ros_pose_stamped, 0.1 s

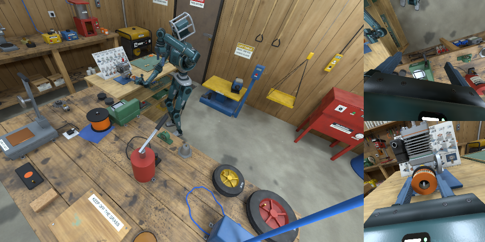R 540 -166 936, 50 -87 0, -87 -50 0, 58. L 390 357 1351, 0 0 -100, 0 100 0, 110. Base. Camera 802 1532 1887, -37 -62 -69, -90 41 12
right_pose: {position: {x: 0.5403, y: -0.1664, z: 0.9356}, orientation: {x: 0.612, y: -0.352, z: 0.612, w: 0.355}}
right_gripper: {position: 0.0582}
left_pose: {position: {x: 0.3900, y: 0.3570, z: 1.3510}, orientation: {x: -0.001, y: 1.000, z: -0.001, w: 0.002}}
left_gripper: {position: 0.1100}
base: {forward: 0.0000, left: 0.0000, turn_left: 0.000}

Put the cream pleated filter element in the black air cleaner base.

right_pose: {position: {x: 0.5411, y: -0.1685, z: 0.9356}, orientation: {x: 0.612, y: -0.352, z: 0.612, w: 0.355}}
right_gripper: {position: 0.0533}
left_pose: {position: {x: 0.3898, y: 0.3569, z: 1.3511}, orientation: {x: -0.001, y: 1.000, z: -0.001, w: 0.002}}
